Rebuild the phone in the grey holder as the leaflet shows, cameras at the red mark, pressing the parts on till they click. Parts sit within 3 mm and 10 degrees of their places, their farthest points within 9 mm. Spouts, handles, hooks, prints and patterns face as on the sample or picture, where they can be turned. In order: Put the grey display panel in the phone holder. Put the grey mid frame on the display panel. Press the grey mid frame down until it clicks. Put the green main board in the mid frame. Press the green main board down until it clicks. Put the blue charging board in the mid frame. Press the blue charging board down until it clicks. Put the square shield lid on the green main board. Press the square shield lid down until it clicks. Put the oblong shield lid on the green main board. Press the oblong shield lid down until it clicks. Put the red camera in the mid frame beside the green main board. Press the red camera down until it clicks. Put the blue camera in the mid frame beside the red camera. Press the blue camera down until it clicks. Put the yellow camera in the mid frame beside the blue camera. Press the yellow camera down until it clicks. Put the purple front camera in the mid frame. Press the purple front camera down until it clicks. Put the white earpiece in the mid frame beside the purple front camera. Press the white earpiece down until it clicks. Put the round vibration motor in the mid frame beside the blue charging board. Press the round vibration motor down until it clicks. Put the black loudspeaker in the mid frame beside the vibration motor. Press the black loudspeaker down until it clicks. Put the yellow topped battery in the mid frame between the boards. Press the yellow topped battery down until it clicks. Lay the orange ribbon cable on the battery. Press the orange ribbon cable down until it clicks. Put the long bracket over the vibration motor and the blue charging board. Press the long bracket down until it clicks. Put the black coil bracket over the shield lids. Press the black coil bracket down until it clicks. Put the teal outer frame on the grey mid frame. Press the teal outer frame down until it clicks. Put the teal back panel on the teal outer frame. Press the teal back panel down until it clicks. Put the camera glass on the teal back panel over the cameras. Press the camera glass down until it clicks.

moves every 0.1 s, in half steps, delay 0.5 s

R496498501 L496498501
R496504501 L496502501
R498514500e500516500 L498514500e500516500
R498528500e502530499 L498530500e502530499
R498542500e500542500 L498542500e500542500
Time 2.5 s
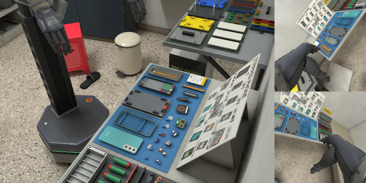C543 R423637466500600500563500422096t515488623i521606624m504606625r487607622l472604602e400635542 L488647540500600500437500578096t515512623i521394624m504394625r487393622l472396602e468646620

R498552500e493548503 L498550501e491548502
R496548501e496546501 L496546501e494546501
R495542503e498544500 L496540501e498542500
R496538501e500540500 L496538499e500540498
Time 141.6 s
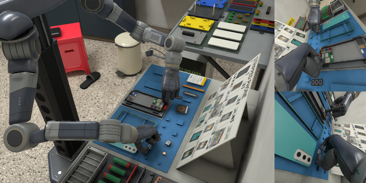C543 R506710397538591483554493584005t518532606i519560608m506543572r490540565l479539558e400674385 L523702453491599495512506599000t521456580i517453624m506457574r490460566l478461560e499674547

R501476502 L503496507
R502460509500498500500 L511482513i498492502
R504450519500496500500 L521470523i499495501
R511460550500494500500e522484487 L534474539i500501500e512482519
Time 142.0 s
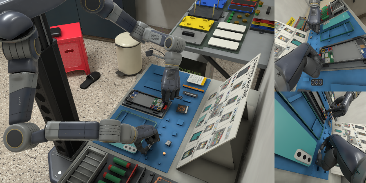C543 R506710397538591483554493584005t517532606i518561608m506543568r490540561l479540555e400674385 L523702453491599495512506599000t521456580i517453624m506457574r490460566l478461560e499674547

R519480578500494500500e532492495 L545488552i500503499e509484523
R523494596500494500500e540500505 L548496550i500502499e506486520
R526498601500494498500e545502510 L541498543
R526500601500494498500 L530498530
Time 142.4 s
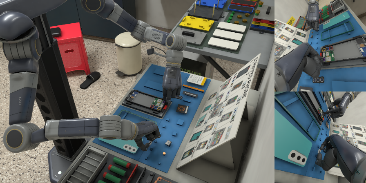C543 R507704397538591484553493585005t518532606i518561608m506544567r490541560l479540554e400672384 L525700455491599496512505599000t521456580i517449626m506457574r490460566l478461560e500673547

R524500600500494500500 L516498518i500502500
R524498598500494500500 L506500510i500503499
R524498592500494498500 Li500502500
R521504577500496498500 Li500499501
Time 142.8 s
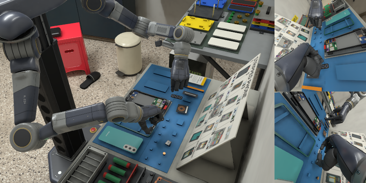C543 R511700414539591485549493587005t518532606i518561608m506544567r490541560l479540554e407670383 L534697465491599496512505599000t521456580i517452624m506457574r490460566l478461560e501670551

R517510559500496500500e540496513
R511516533500496500500
R506518512 L498498500
R501512502
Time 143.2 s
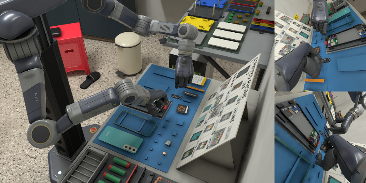C543 R517700436539591487545493589005t518532606i518561608m506544567r490541560l479540554e418671386 L538697468491599496512505599000t521456580i517454624m506457574r490460566l478461560e502668553

hold
Rt499500500i501497499m500500501
hold
hold
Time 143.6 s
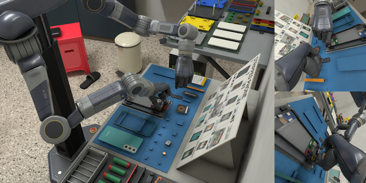C543 R521702447539591488543493590005t518532606i518561608m506544567r490541560l479540554e427670389 L538697468491599496512505599000t521456580i517452624m506457574r490460566l478461560e502669553

Rt500502499i500497499
R496498499
R495498497
hold
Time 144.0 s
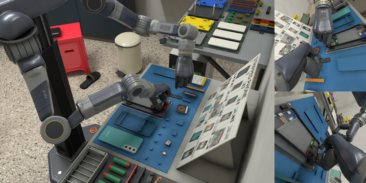C543 R521703447540591488543493590005t517532606i518561608m506544568r490541560l479540554e427671390 L538697468491600496512505599000t521456580i517452624m506457574r490460566l478461560e502668553

hold
hold
hold
R500500502501502502500
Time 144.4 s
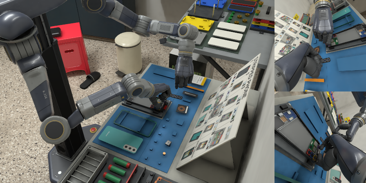C543 R521703447540591488543493590005t517532607i518560608m506544568r490541560l479540554e427671390 L538697468491600496512505599000t521456580i517452624m506457574r490460566l478461560e502668553

R500502502501504504500
R500502502501506504500
R500504500
R500506500500502502500
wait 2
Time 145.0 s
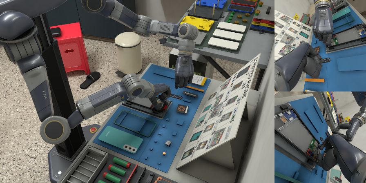C543 R521703447539592488544493590005t517532607i518560608m506544568r490541560l479540554e427671390 L538697468491600496512505599000t521456580i517452624m506457574r490460566l478461560e502668553

hold
Rt501501499
Rt500501500i500499500
Rt500499500i500501500
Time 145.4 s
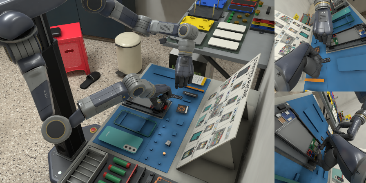C543 R521705447536592487546494589005t517532607i518560608m506544568r490541560l479540554e428671390 L538697468491600496512505599000t521456580i517452624m506457574r490460566l478461560e502668553

Rt500498500i500502500
Rt500496500i500504500
Rt500498500i499504500m500500502r500500502l500500502
Rm500500503
hold
